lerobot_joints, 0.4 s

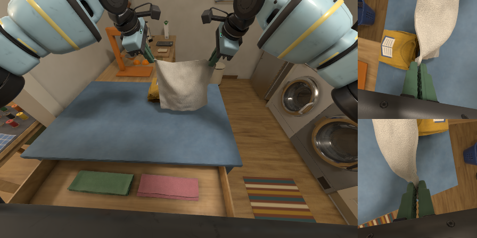R joints 121 22 -72 71 80 -84 -44, 669 -98 1130, 41 24 -88, 91 -1 42, 6. L joints 125 28 -78 74 86 -81 -47, 665 138 1139, 42 -25 -88, -90 0 -43, 3. Torso joints 426. Base. Head 3 48. Camera 182 4 1334, 67 3 -74, 5 -100 0
{"right_j1.pos": 120.8, "right_j2.pos": 21.6, "right_j3.pos": -72.3, "right_j4.pos": 70.6, "right_j5.pos": 79.5, "right_j6.pos": -83.9, "right_j7.pos": -44.1, "right_grip.pos": 5, "left_j1.pos": 124.9, "left_j2.pos": 28.0, "left_j3.pos": -78.3, "left_j4.pos": 73.6, "left_j5.pos": 86.4, "left_j6.pos": -80.6, "left_j7.pos": -46.6, "left_grip.pos": 3, "t1.pos": 426.5, "forward.pos": 0.0, "left.pos": 0.0, "turn_left.pos": 0.0, "pan.pos": 3.0, "tilt.pos": 48.0}

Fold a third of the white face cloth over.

{"right_j1.pos": 120.9, "right_j2.pos": 20.2, "right_j3.pos": -72.2, "right_j4.pos": 67.1, "right_j5.pos": 79.3, "right_j6.pos": -83.3, "right_j7.pos": -46.3, "right_grip.pos": 6, "left_j1.pos": 124.9, "left_j2.pos": 27.4, "left_j3.pos": -78.1, "left_j4.pos": 70.6, "left_j5.pos": 86.3, "left_j6.pos": -80.3, "left_j7.pos": -49.0, "left_grip.pos": 5, "t1.pos": 426.5, "forward.pos": 0.0, "left.pos": 0.1, "turn_left.pos": 0.0, "pan.pos": 3.0, "tilt.pos": 48.0}
